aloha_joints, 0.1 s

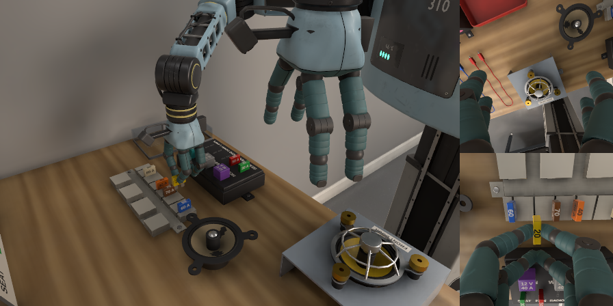R joints 92 33 -111 93 90 -70 126, 488 -133 921, 1 0 -100, 40 -92 0, 1, tips 19 -8 129, 19 10 130, -19 4 129, -19 -4 129. L joints 113 53 -90 121 -69 98 -20, 377 166 1156, 0 0 -100, 0 -100 0, 112, tips 19 66 131, 19 -66 131, -19 -66 131, -19 66 131. Torso joints 763. Base. Camera 536 451 1328, -21 -83 -52, -97 24 1
[1.971, 0.919, -1.576, 2.107, -1.200, 1.712, -0.355, 1.00, 0.019, 0.066, 0.131, 0.019, -0.066, 0.131, -0.019, -0.066, 0.131, -0.019, 0.066, 0.131, 1.598, 0.583, -1.938, 1.627, 1.564, -1.213, 2.200, 0.01, 0.019, -0.008, 0.129, 0.019, 0.010, 0.130, -0.019, 0.004, 0.129, -0.019, -0.004, 0.129, 0.763, 0.000, 0.000, 0.000]

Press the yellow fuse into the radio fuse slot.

[1.967, 0.920, -1.579, 2.113, -1.206, 1.707, -0.353, 1.00, 0.019, 0.066, 0.131, 0.019, -0.066, 0.131, -0.019, -0.066, 0.131, -0.019, 0.066, 0.131, 1.679, 0.795, -1.947, 1.900, 1.540, -1.263, 2.254, 0.00, 0.019, 0.025, 0.105, 0.019, -0.036, 0.085, -0.019, -0.038, 0.085, -0.019, 0.038, 0.085, 0.766, 0.000, 0.000, 0.000]
